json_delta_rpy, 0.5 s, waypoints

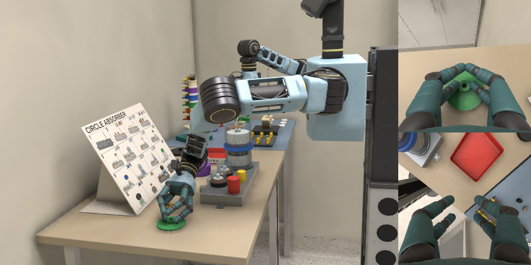R 363 -297 222, 1 0 -100, 69 -72 0, 33, tips 19 -25 131, 19 24 131, -19 24 131, -19 -25 131. L 471 363 35, 9 84 -53, 99 -11 -1, 0, tips 19 7 131, 19 -5 131, -19 -17 131, -19 17 131. Base. Camera 69 1327 506, 29 -93 -23, -96 -29 -5

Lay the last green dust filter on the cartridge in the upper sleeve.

{"right": {"position": {"x": -0.3, "y": -0.1, "z": 0.1}, "thumb": {"thumb_x": 0.0, "thumb_y": -0.2, "thumb_z": 0.1}, "index": {"index_x": 0.0, "index_y": -0.3, "index_z": 0.0}, "middle": {"middle_x": 0.0, "middle_y": 0.6, "middle_z": 0.2}, "ring": {"ring_x": 0.0, "ring_y": 0.1, "ring_z": -0.1}}, "left": {"position": {"x": -1.1, "y": -1.4, "z": 29.6}, "rotation": {"roll": 0.0, "pitch": 0.0, "yaw": -0.9}, "thumb": {"thumb_x": 0.0, "thumb_y": -2.4, "thumb_z": -1.4}, "index": {"index_x": 0.0, "index_y": 4.2, "index_z": -2.0}, "middle": {"middle_x": 0.0, "middle_y": 5.9, "middle_z": -1.7}, "ring": {"ring_x": 0.0, "ring_y": -6.3, "ring_z": -1.8}}}
